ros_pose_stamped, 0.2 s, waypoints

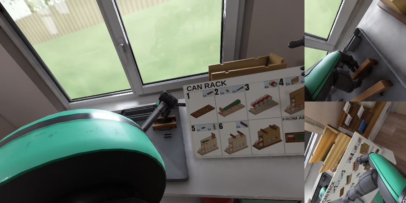R 619 216 341, -39 79 -47, 65 -12 -75, 96, tips 15 -12 123, 21 106 124, 4 106 125, -13 107 122, -28 104 102. L 371 603 31, -32 19 -93, -52 -85 0, 23, tips 15 -28 124, 24 -66 125, 7 -66 126, -10 -40 66, -22 -39 60. Base. Head 63 27. Camera 167 82 521, 26 80 -54, 86 -45 -25
right_pose: {position: {x: 0.6191, y: 0.2157, z: 0.3408}, orientation: {x: -0.749, y: -0.415, z: -0.024, w: 0.515}}
right_gripper: {position: 0.0960}
right_thumb: {thumb_x: 0.0150, thumb_y: -0.0121, thumb_z: 0.1231}
right_index: {index_x: 0.0211, index_y: 0.1057, index_z: 0.1242}
right_middle: {middle_x: 0.0040, middle_y: 0.1063, middle_z: 0.1253}
right_ring: {ring_x: -0.0125, ring_y: 0.1067, ring_z: 0.1216}
right_little: {little_x: -0.0281, little_y: 0.1044, little_z: 0.1022}
left_pose: {position: {x: 0.3707, y: 0.6026, z: 0.0305}, orientation: {x: -0.945, y: 0.268, z: 0.182, w: 0.049}}
left_gripper: {position: 0.0234}
left_thumb: {thumb_x: 0.0147, thumb_y: -0.0277, thumb_z: 0.1239}
left_index: {index_x: 0.0241, index_y: -0.0661, index_z: 0.1250}
left_middle: {middle_x: 0.0065, middle_y: -0.0661, middle_z: 0.1257}
left_ring: {ring_x: -0.0101, ring_y: -0.0402, ring_z: 0.0663}
left_little: {little_x: -0.0217, little_y: -0.0387, little_z: 0.0600}
base: {forward: 0.0000, left: 0.0000, turn_left: 0.000}
head: {pan: 1.106, tilt: 0.463}

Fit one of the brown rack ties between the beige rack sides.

right_pose: {position: {x: 0.6191, y: 0.2157, z: 0.3407}, orientation: {x: -0.749, y: -0.415, z: -0.024, w: 0.515}}
right_thumb: {thumb_x: 0.0149, thumb_y: -0.0120, thumb_z: 0.1231}
left_pose: {position: {x: 0.3707, y: 0.6025, z: 0.0307}, orientation: {x: -0.945, y: 0.269, z: 0.181, w: 0.050}}
left_gripper: {position: 0.0145}
left_thumb: {thumb_x: 0.0147, thumb_y: -0.0317, thumb_z: 0.1239}
left_index: {index_x: 0.0241, index_y: -0.0621, index_z: 0.1250}
left_middle: {middle_x: 0.0065, middle_y: -0.0601, middle_z: 0.1247}
left_little: {little_x: -0.0215, little_y: -0.0388, little_z: 0.0601}
base: {forward: 0.0001, left: 0.0000, turn_left: 0.000}
